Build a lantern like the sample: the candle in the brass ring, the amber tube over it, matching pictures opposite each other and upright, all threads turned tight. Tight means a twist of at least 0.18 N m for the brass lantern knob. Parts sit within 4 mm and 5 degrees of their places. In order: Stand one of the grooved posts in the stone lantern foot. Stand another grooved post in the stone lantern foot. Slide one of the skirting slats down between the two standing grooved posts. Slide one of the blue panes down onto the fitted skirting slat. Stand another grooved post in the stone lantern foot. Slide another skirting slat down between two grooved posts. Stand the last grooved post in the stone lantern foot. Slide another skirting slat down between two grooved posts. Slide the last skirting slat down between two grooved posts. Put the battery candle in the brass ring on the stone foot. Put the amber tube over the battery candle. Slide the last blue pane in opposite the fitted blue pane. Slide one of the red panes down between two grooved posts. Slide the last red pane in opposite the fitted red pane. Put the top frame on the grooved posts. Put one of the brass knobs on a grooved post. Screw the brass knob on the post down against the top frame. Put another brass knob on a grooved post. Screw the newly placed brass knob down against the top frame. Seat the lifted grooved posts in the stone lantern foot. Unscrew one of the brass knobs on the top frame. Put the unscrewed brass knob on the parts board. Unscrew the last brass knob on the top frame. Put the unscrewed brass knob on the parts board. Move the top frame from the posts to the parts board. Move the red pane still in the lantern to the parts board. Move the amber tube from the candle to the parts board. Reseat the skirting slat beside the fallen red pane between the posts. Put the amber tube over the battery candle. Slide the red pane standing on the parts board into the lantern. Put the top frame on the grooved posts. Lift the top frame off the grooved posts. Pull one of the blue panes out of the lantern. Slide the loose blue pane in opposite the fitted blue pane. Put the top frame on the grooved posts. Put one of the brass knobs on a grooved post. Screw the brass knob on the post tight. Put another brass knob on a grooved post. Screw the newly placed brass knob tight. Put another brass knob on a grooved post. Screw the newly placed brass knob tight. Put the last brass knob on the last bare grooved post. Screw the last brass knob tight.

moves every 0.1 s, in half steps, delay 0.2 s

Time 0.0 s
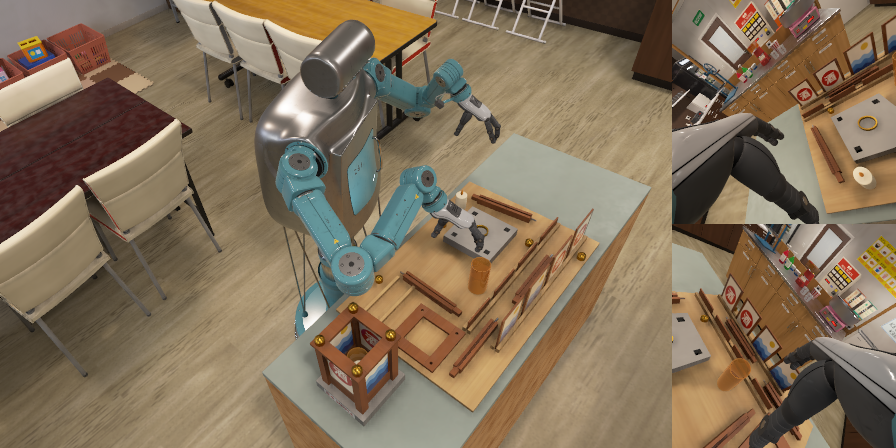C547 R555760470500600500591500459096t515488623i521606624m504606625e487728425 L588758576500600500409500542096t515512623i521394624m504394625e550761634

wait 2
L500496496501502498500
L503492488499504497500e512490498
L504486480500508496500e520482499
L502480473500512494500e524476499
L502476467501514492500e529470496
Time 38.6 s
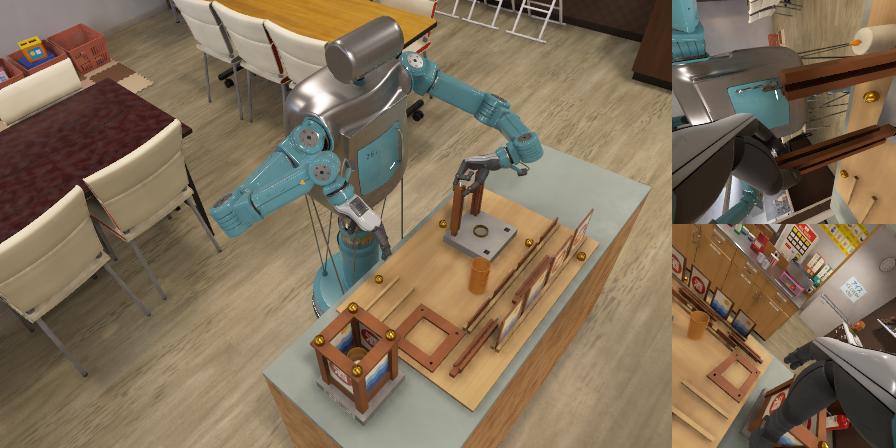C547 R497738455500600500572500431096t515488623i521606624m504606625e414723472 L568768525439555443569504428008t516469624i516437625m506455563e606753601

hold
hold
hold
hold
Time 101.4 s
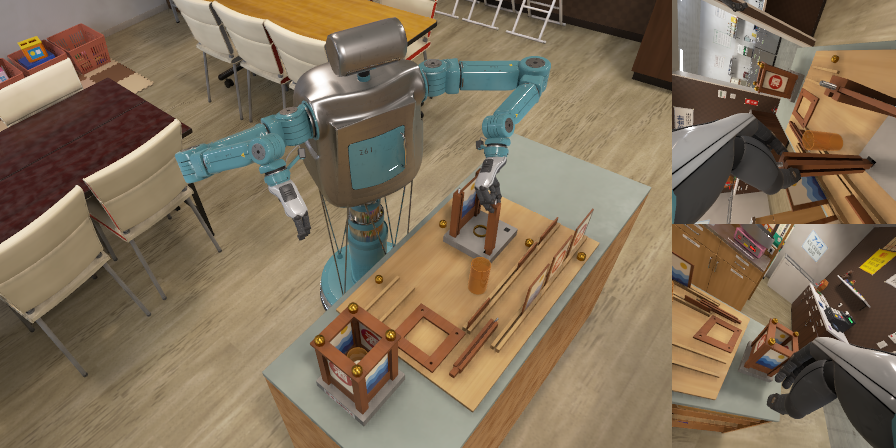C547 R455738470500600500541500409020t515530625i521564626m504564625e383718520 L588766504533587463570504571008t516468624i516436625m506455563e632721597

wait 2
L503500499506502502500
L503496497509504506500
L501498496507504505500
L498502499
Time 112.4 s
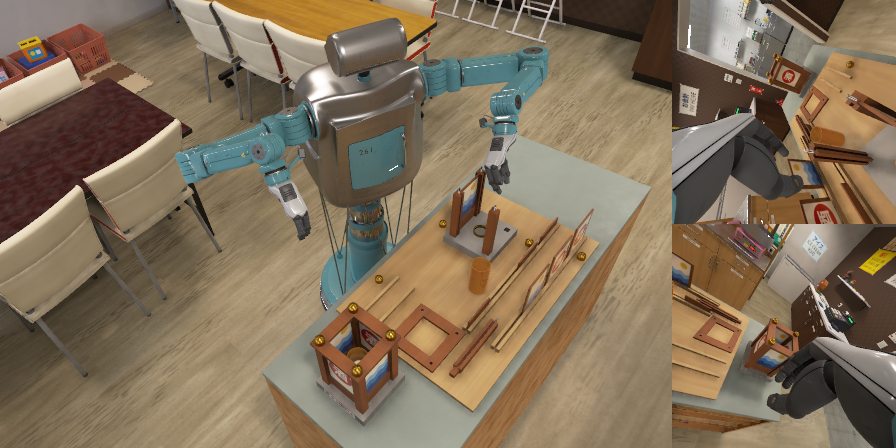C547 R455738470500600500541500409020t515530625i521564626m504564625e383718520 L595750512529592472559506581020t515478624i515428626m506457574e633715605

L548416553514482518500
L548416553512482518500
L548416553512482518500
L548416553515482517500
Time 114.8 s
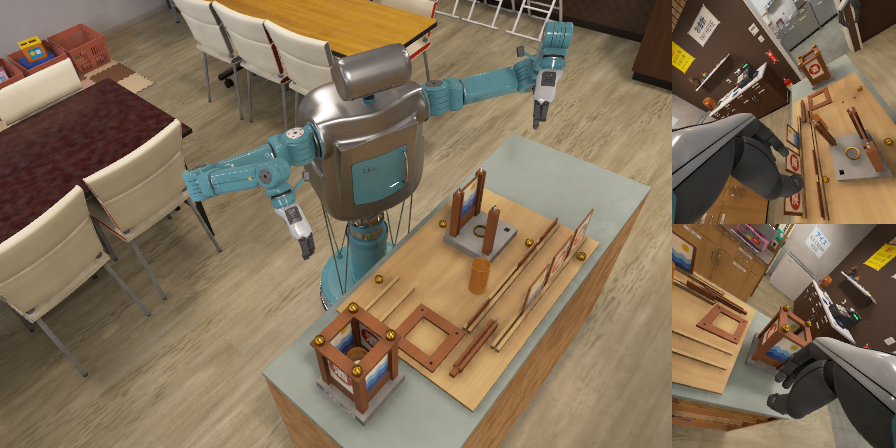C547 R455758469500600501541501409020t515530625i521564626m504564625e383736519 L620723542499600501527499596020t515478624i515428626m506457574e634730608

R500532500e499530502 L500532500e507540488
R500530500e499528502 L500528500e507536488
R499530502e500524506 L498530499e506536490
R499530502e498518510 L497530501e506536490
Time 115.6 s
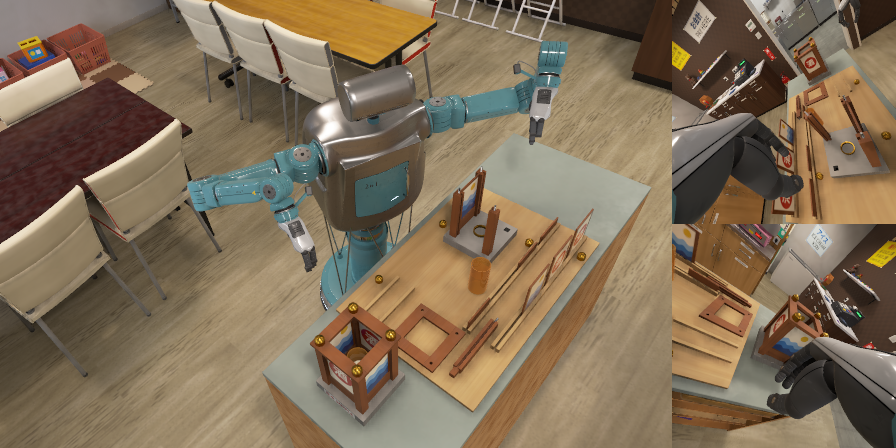C547 R455771469500600501541501409020t515530625i521564626m504564625e382747521 L620736542499600501527499596020t515478624i515428626m506457574e637746603

Re500496506
hold
hold
R501502498
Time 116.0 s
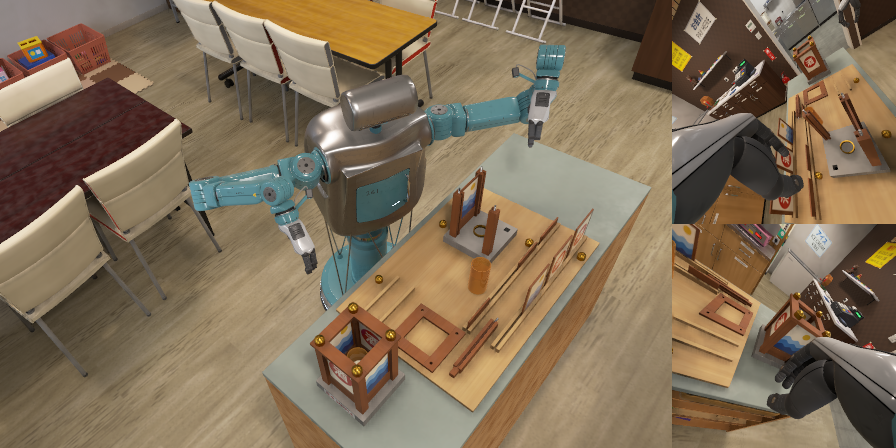C547 R454773470500600500541500409020t515530625i521564626m504564625e382748522 L619738543500600501527500596020t515478624i515428626m506457574e638751599

R510504497t500499500i501501500m500501500
R539510494500496500500
R571516489500492500500
R590522484500492500500t500499500i500501500
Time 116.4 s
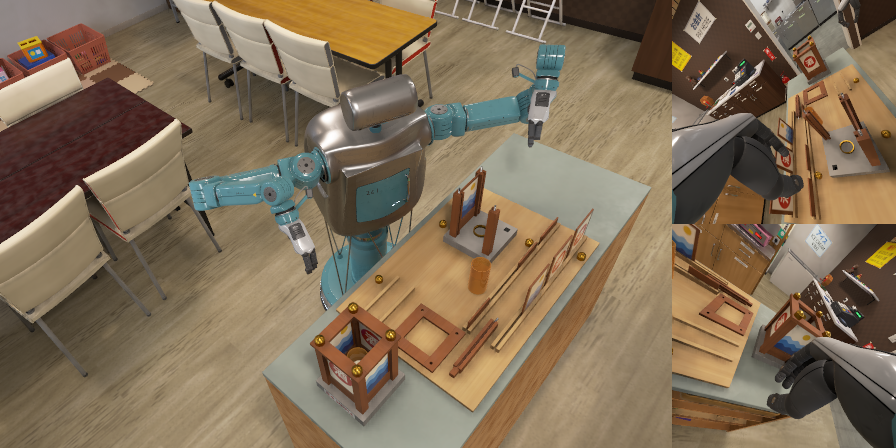C547 R455773470500600500541500409020t515530625i521564626m504564625e382748521 L619738543500600501527499596020t515478624i515428626m506457574e638751599

R602522482500492500500e598576375
R605522483500490500500
R605522485500490500500
R605522485500490500500
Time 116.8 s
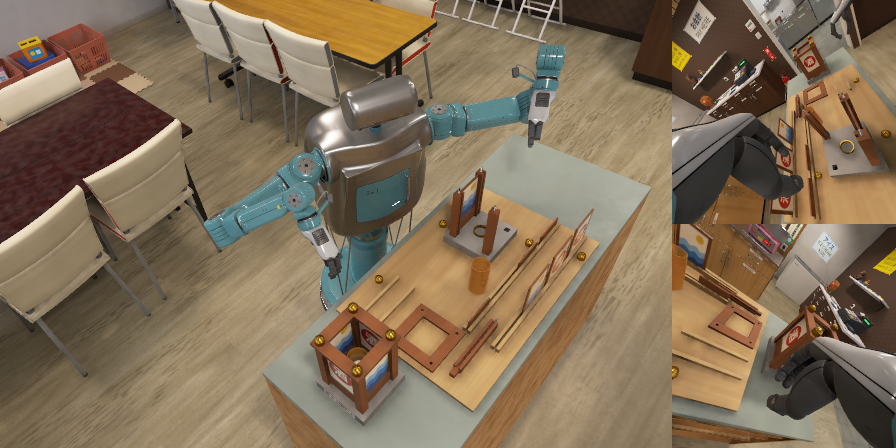C547 R473777467501600500546500411022t515528625i521565626m504565625e397764496 L619738543500600501527499596020t515478624i515428626m506457574e638751599

R604522483500490500500
R604522483500490500500
R603522484498490499500
R603524484498490499500
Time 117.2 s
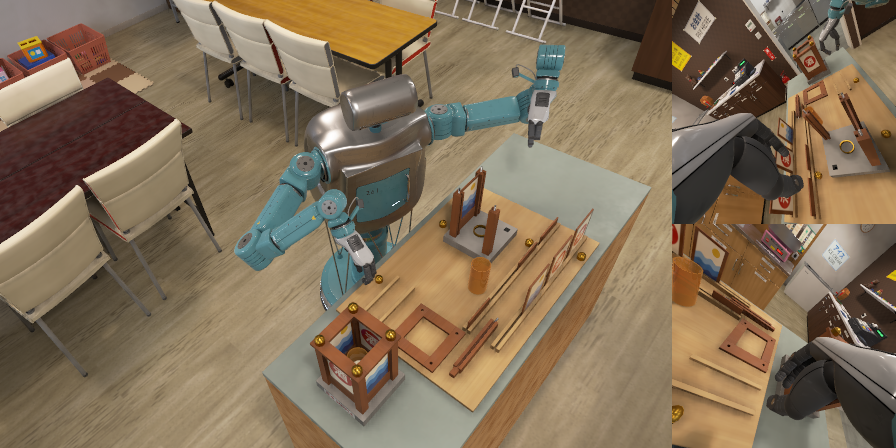C547 R495781463500600501552501415022t515528625i521565626m504565625e420771481 L619738543500600501527499596020t515478624i515428626m506457574e638751599

R604524483498490499500
R604522483501490498500
R604522483501490498500
R604522483499490497500
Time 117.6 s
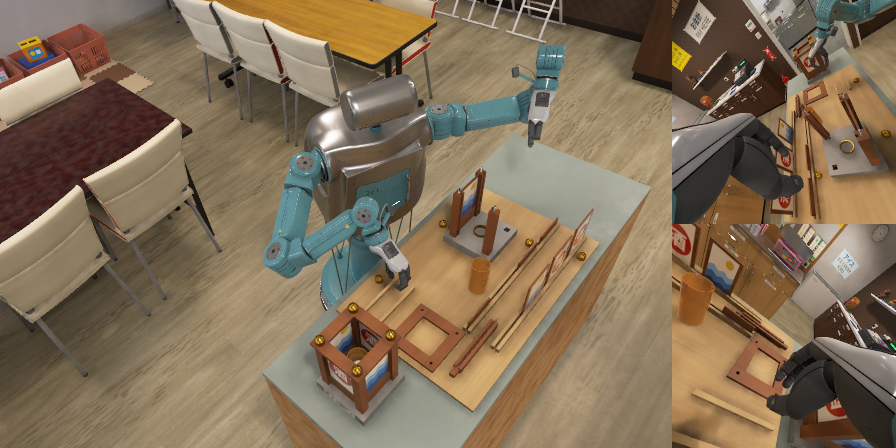C547 R517786460499600500558501419022t515528625i521565626m504565625e440774475 L619738543500600501527499596020t515478624i515428626m506457574e638751599

R604524483498490499500
R602522482498490499500e578492505
R602522482499490497500
R602522482499490497500
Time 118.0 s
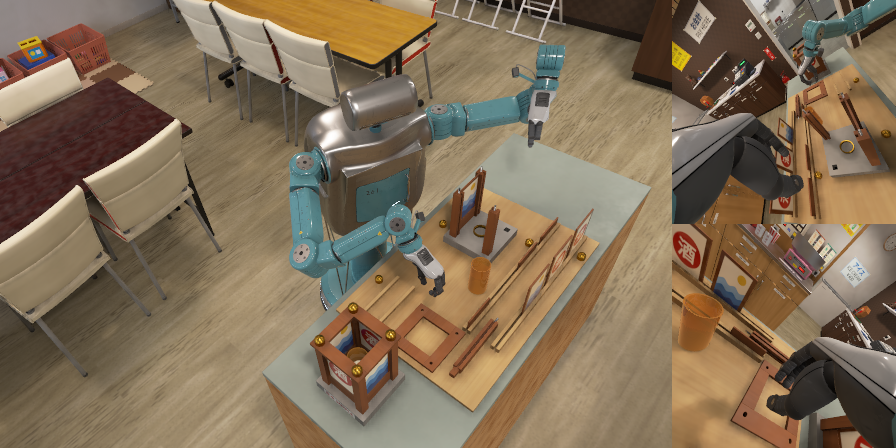C547 R539791456499600501564501423022t515528625i521565626m504565625e458775475 L619738543500600501527499596020t515478624i515428626m506457574e638751599

R602524482499490497500
R596528484499490497500
R581536485501492498500
R552546488
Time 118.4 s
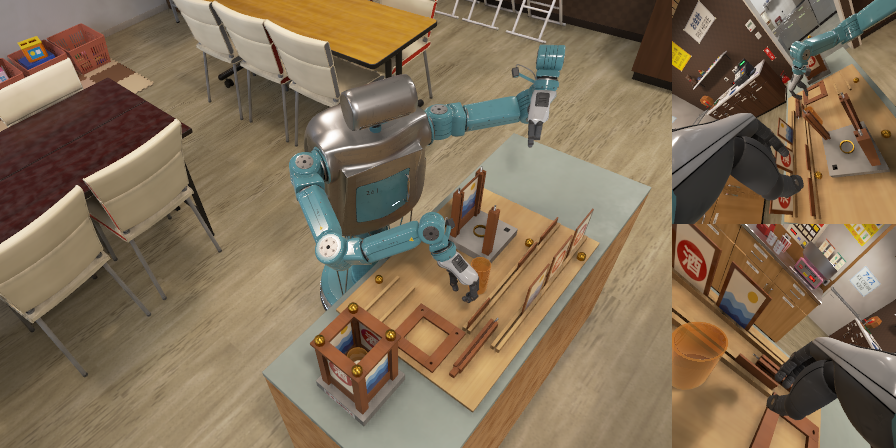C547 R561796453499600500569501428022t515528625i521565626m504565625e476772478 L619738543500600501527499596020t515478624i515428626m506457574e638751599

R524548492499498497500
R508530497
hold
R501500498
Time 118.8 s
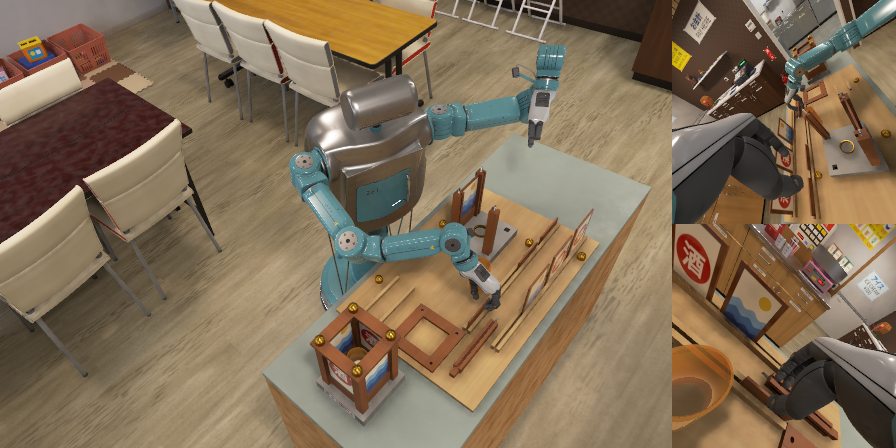C547 R573805451499600501572501431022t515528625i521565626m504565625e487773483 L619739543500600501527499596020t515478624i515428626m506457574e638751599

hold
hold
hold
hold
R499518502
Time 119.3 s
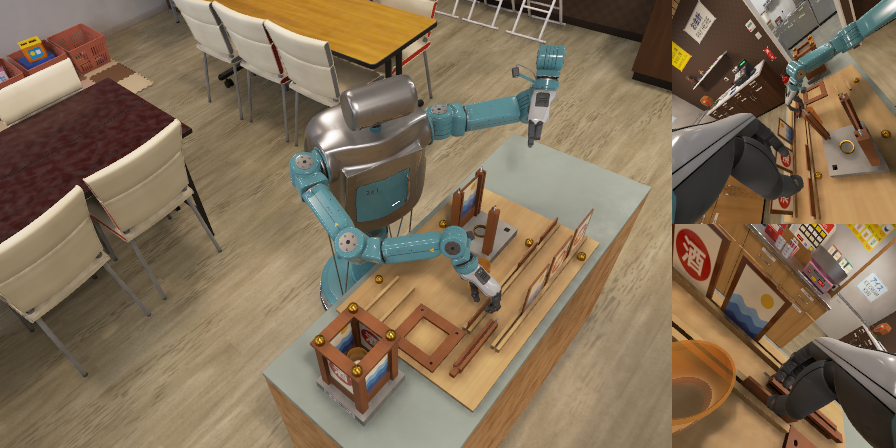C547 R574806450500600500572500431022t515528625i521565626m504565625e487774483 L619738543500600501527499596020t515478624i515428626m506457574e638751599

R499534502
R497542501
R498538499
R500524500
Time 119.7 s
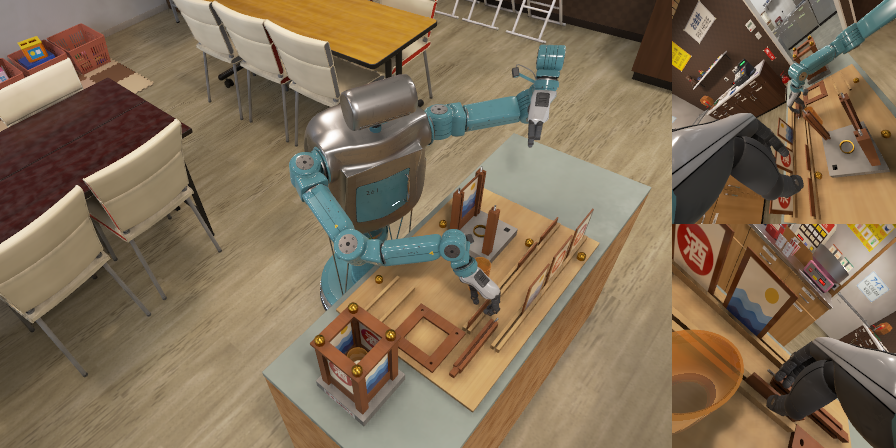C547 R574810451500600500572500431022t515528625i521565626m504565625e486776483 L619739543500600501527499596020t515478624i515428626m506457574e638751599

hold
hold
Rt500504500i500496500m500497500
Rt500506500i500494500m500495500
Ri500494500m500495500
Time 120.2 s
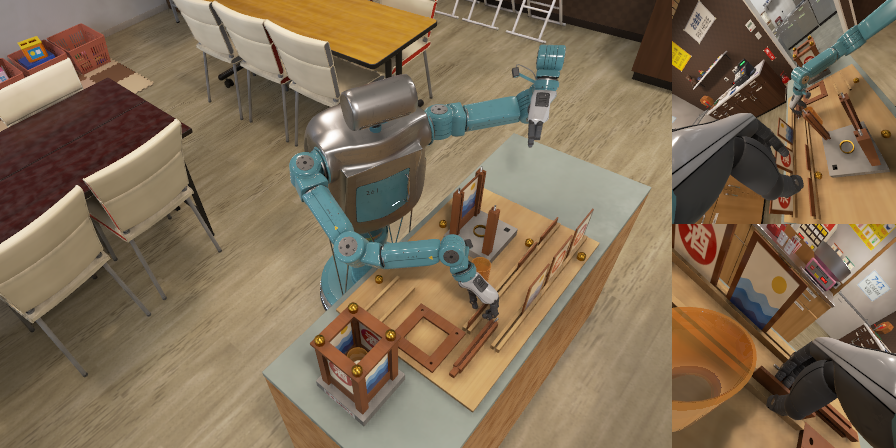C547 R573815451500600500572500431022t515528625i521565626m504565625e486779484 L619738543500600501527499596020t515478624i515428626m506457574e638751599

Rt500505500i500493500m500495500
Rt500505500i500493500m500495500
Rt500505500i500493500m500495500
Rt500505500i500494500m500495500
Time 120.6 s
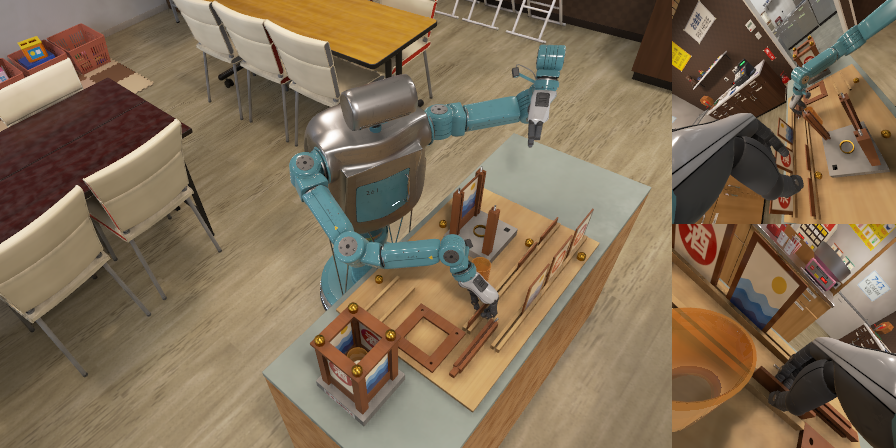C547 R573815451500600500572500431011t515534625i521559626m504560625e486779484 L619738543500600501527499596020t515478624i515428626m506457574e638751599

Rt500501500i500497499m500495500
Rt500503499i499496498m500499499
Rt501508497i499493497m500499498
Rt501514495i499491497m500498498
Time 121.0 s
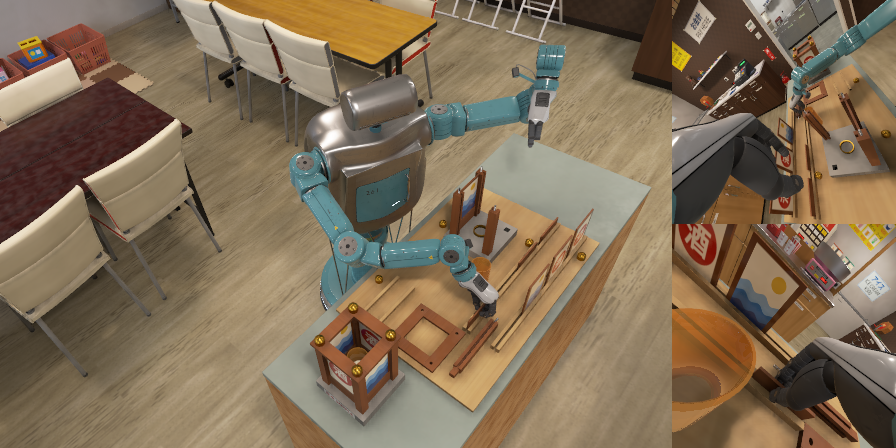C547 R574814451500600500572500431003t515537625i522554627m504555626e486779484 L619738543500600501527499596020t515478624i515428626m506457574e638751599

Rt502516494i499489496m500497498
Rt501514495
hold
Rm500496499
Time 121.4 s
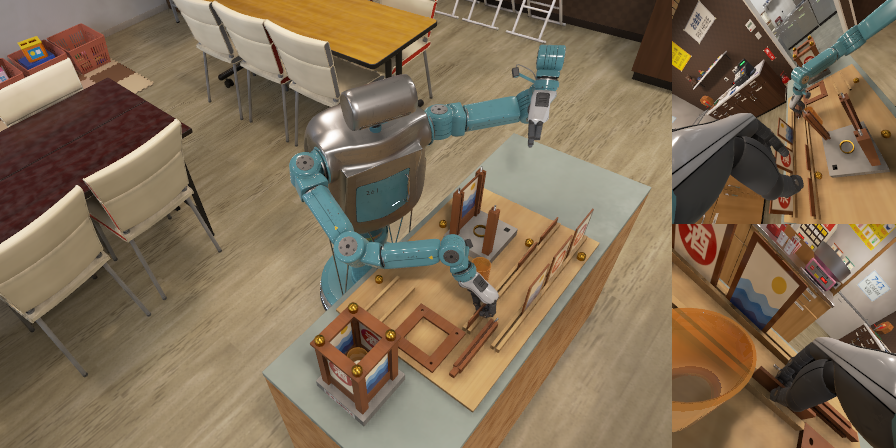C547 R574815451500600500572500431000t515539624i521553626m504555625e486779484 L619739543500600501527499596020t515478624i515428626m506457574e638751599

hold
hold
R500478500
R500458500e498474493
R500450500
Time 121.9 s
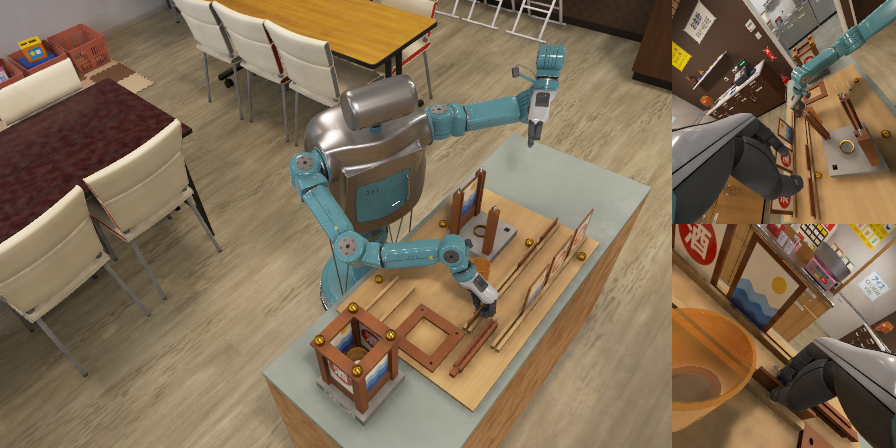C547 R574815451500600500572500431000t515539624i521553626m504554625e486779484 L619739543500600501527499596020t515478624i515428626m506457574e638751599

R500458500
R500476500
R500492500
hold
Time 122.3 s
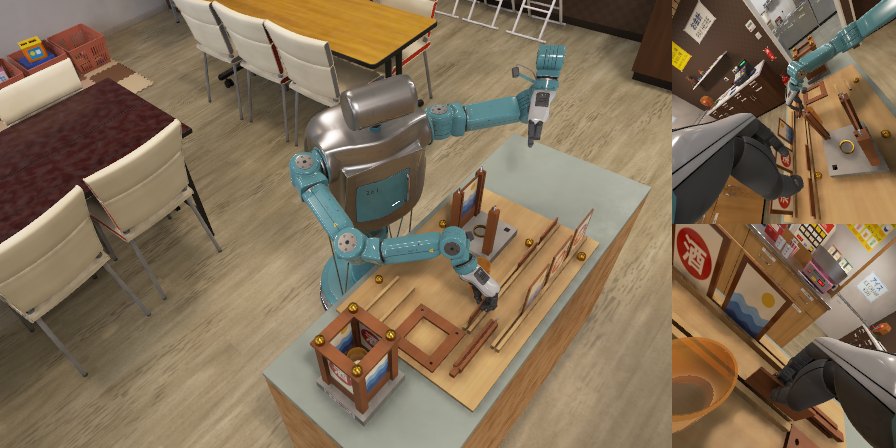C547 R573807451500600500572500431000t515539624i521553626m504554625e486774483 L619738543500600501527499596020t515478624i515428626m506457574e638751599

R500500500
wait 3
R500470500499486497500
R499438502499472497500
R500424506499464497500
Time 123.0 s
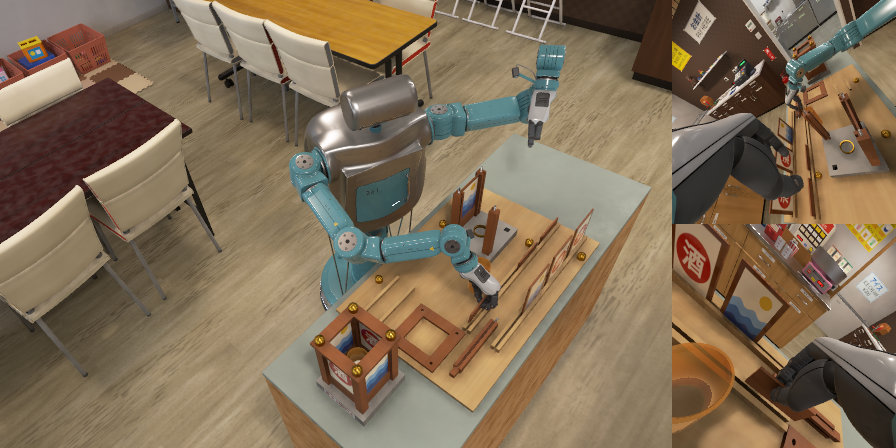C547 R574804451500600500573500432000t515539624i521553626m504554625e486773482 L619739543500600501527499596020t515478624i515428626m506457574e638751599

R500426511500464500500
R500428515500464500500
R501432524501462498500
R501440530501462498500
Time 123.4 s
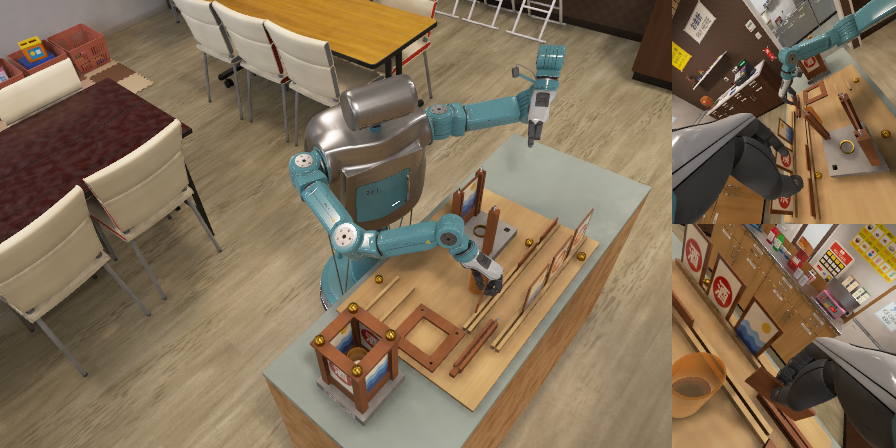C547 R574788452501600500588499452000t515539624i521553626m504554625e486767481 L619738543500600501527499596020t515478624i515428626m506457574e638751599

R500444539501462498500
R503450548501462498500
R501456556501462498500
R502464565500464500500
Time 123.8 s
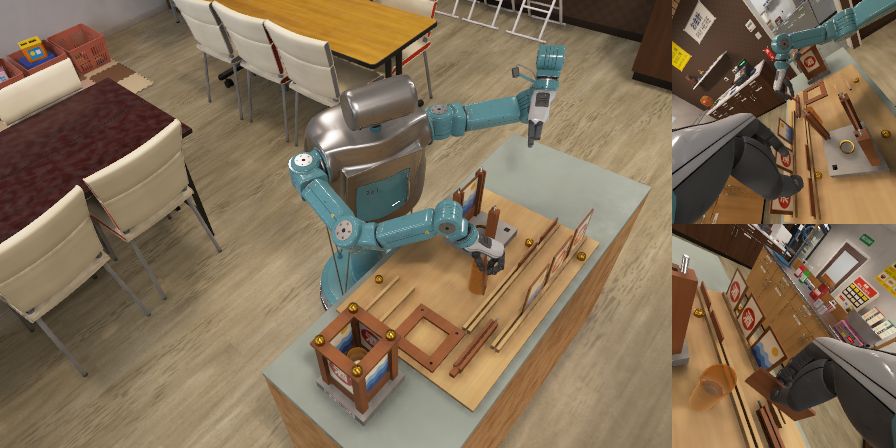C547 R574776460503600501598497479000t515539624i521553626m504554625e487760481 L619739543500600501527499596020t515478624i515428626m506457574e638751599

R502468572501464498500e506486502
R502470576501462498500
R502470576501462498500e509482506
R504470577501462498500e509472506
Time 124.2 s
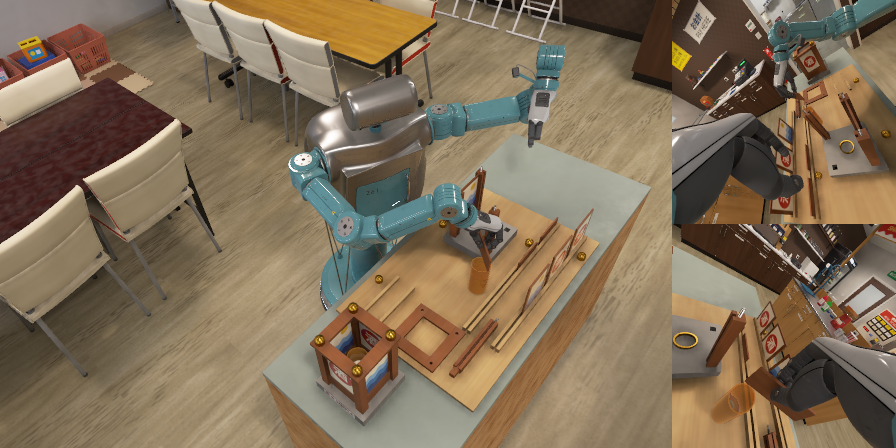C547 R574768474504600501600496506000t515539624i521553626m504554625e489757482 L619739543500600501527499596020t515478624i515428626m506457574e638751599

R502470576501464498500e505464504
R500470575503464499500e506460507
R502470576503462499500e513458511
R502470576503462499500e516458515
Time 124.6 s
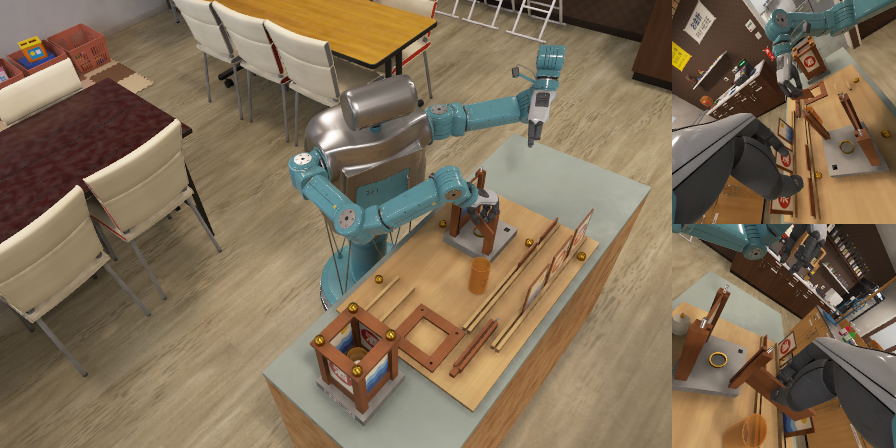C547 R575761490505600502594495534000t515539624i521553626m504554625e490752483 L619739543500600501527499596020t515478624i515428626m506457574e638751599

R503472574501464498500e515458517
R504478572501464498500e518460520
R503488570503466499500e516468519
R502512550502476501500e507486509
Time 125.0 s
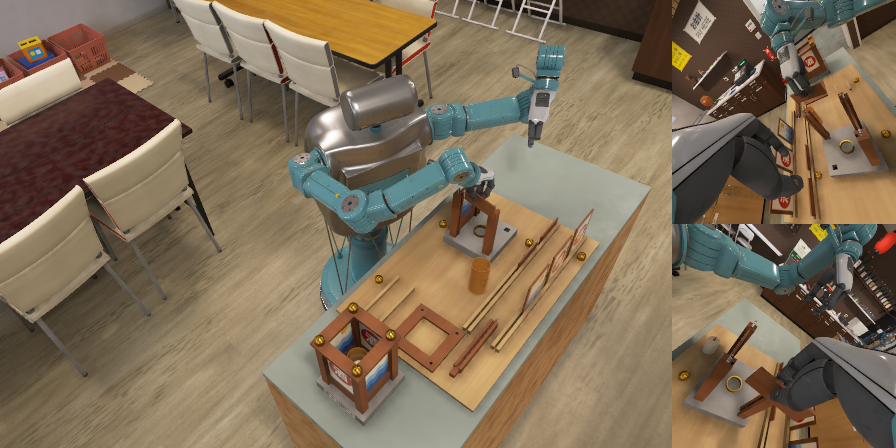C547 R575755506505600504581494558000t515539624i521553626m504554625e492743486 L619739543500600501527499596020t515478624i515428626m506457574e638751599

R501532526500486500500e494500498
R501528509
hold
hold
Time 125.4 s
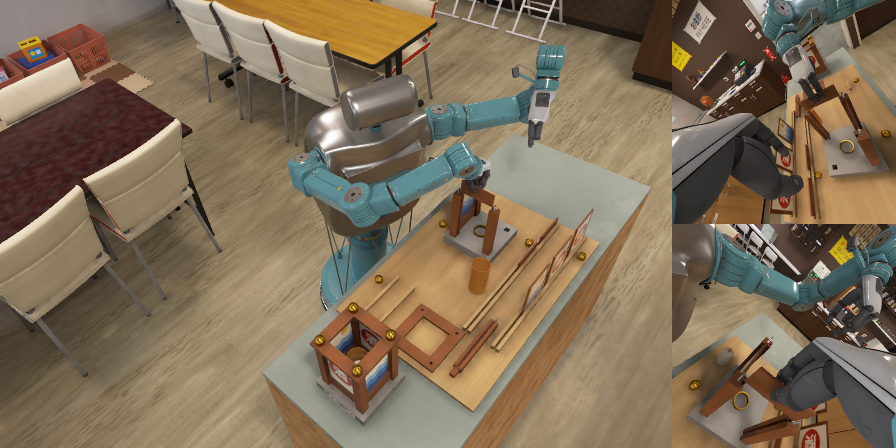C547 R576758516504600505571494570000t515539624i521553626m504554625e494739488 L619739543500600501527499596020t515478624i515428626m506457574e638751599

hold
hold
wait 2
R500500500499500497500
R500502500e493492497
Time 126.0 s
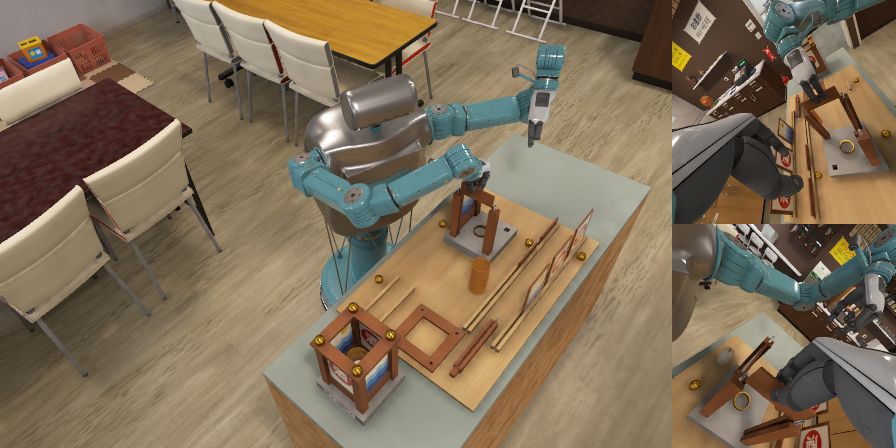C547 R576759516504600505571493570000t515539624i521553626m504554625e494739488 L619739543500600501527499596020t515478624i515428626m506457574e638751599

R500504500e490486498
R500504500
hold
R500502500
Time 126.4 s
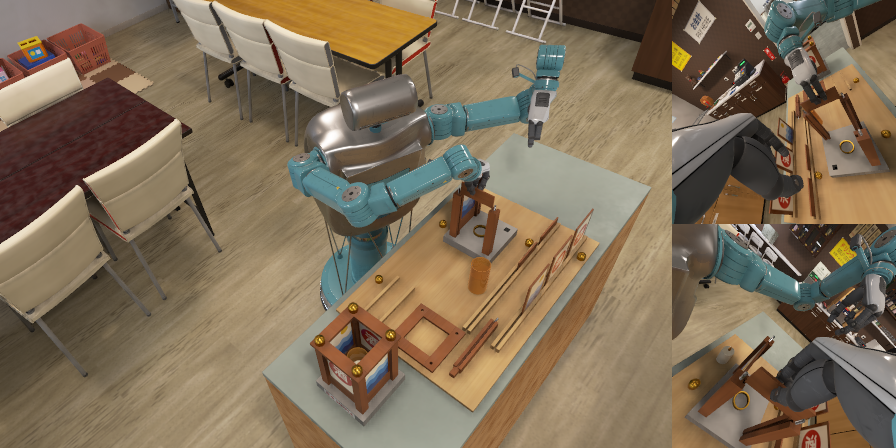C547 R576760516505600505571493570000t515539624i521553626m504554625e492738487 L619738543500600501527499596020t515478624i515428626m506457574e638751599

hold
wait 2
R500504500
R500506500e492492499
R500510500m500495497e490490498
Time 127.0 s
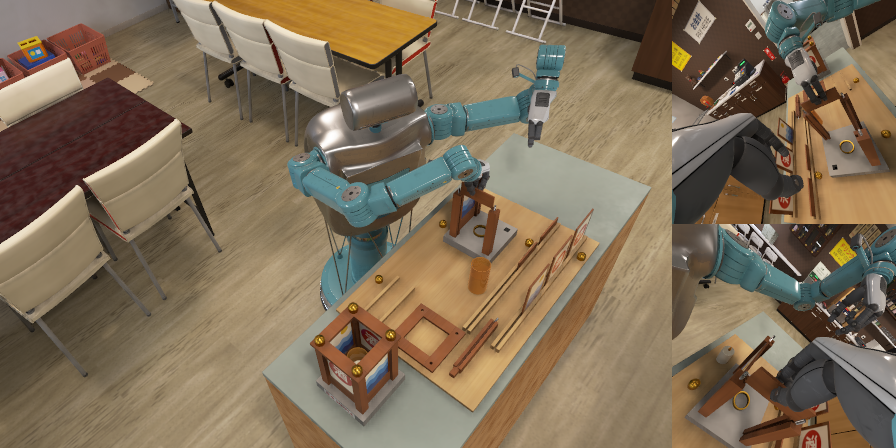C547 R576760516505600505571493570000t515539624i521553626m504554625e492738487 L619739543500600501527499596020t515478624i515428626m506457574e638751599

R500508500e492492499
R500506500
R500502500
hold
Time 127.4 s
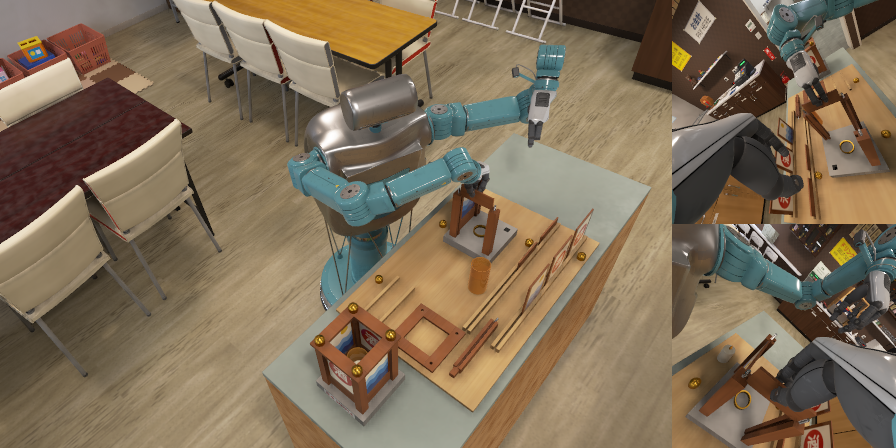C547 R576762516505600505571493570000t515539624i521553626m504554625e491736487 L619738543500600501527499596020t515478624i515428626m506457574e638751599

hold
hold
R500530500e492510493
R500562500e488520487
R500582500
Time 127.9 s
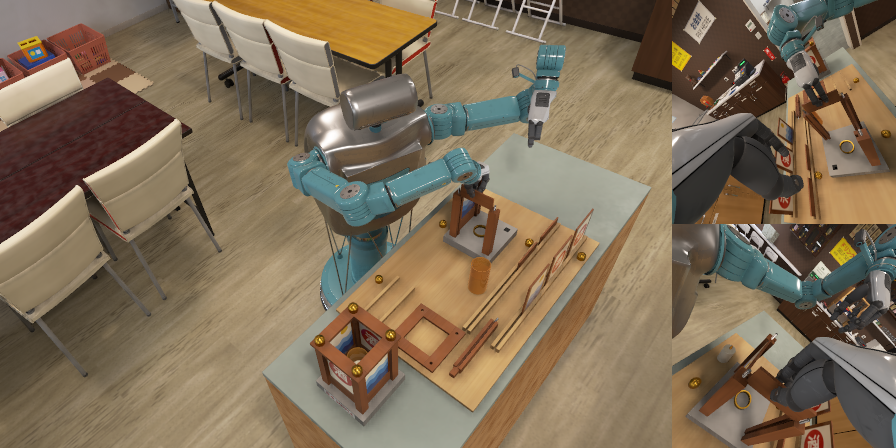C547 R576762516505600505571493570000t515539624i521553626m504554625e491736487 L619739543500600501527499596020t515478624i515428626m506457574e638751600

R500584500
R500588500
R500588500
R500588500e497540492
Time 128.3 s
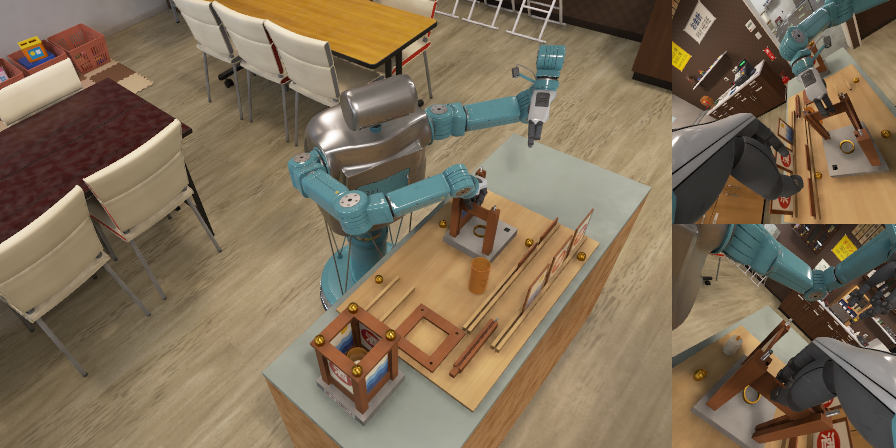C547 R576777516505600505571493570000t515539624i521553626m504554625e489743484 L619738543500600501527499596020t515478624i515428626m506457574e638751599

R500584500
R500572500
R500560500499500502500
R500546500
